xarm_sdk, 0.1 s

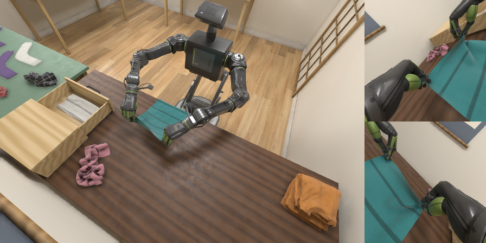R 717 -135 120, 37 17 -91, 83 39 41, 0, tips 11 43 123, 21 47 125, 3 50 127, -12 47 122, -27 49 109. L 731 91 123, 33 -24 -91, -73 55 -41, 0, tips 13 -57 121, 22 -51 126, 3 -46 125, -13 -47 122, -28 -49 109. Base. Camera 1057 329 886, -51 -24 -83, -49 87 5
right.set_servo_cartesian([717.5, -135.1, 120.0, 156.1, 0.0, 115.1])
right.set_gripper_position(0)
right.move_thumb(10.8, 43.0, 123.5)
right.move_index(21.3, 47.2, 124.6)
right.move_middle(2.9, 50.4, 126.8)
right.move_ring(-12.3, 46.7, 121.5)
right.move_little(-27.1, 48.9, 108.9)
left.set_servo_cartesian([730.9, 91.4, 123.1, -155.7, 0.1, -126.7])
left.set_gripper_position(0)
left.move_thumb(12.6, -56.8, 120.8)
left.move_index(22.2, -50.8, 125.8)
left.move_middle(2.8, -45.7, 124.6)
left.move_ring(-12.6, -46.9, 121.7)
left.move_little(-27.7, -49.0, 109.3)
base.move(0.0, 0.0, 0.0)

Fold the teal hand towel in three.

right.set_servo_cartesian([722.5, -135.4, 120.3, 155.8, 0.0, 115.1])
right.move_thumb(21.4, 82.4, 98.6)
right.move_index(17.9, 24.1, 111.7)
right.move_middle(5.6, 34.4, 117.8)
right.move_ring(-12.0, 46.8, 121.4)
right.move_little(-27.2, 48.8, 108.9)
left.set_servo_cartesian([736.1, 91.2, 123.0, -155.3, 0.2, -126.2])
left.move_thumb(20.9, -88.1, 99.5)
left.move_index(18.5, -25.2, 112.5)
left.move_middle(5.7, -35.6, 118.4)
left.move_ring(-12.6, -47.0, 121.7)
left.move_little(-27.7, -49.7, 109.3)
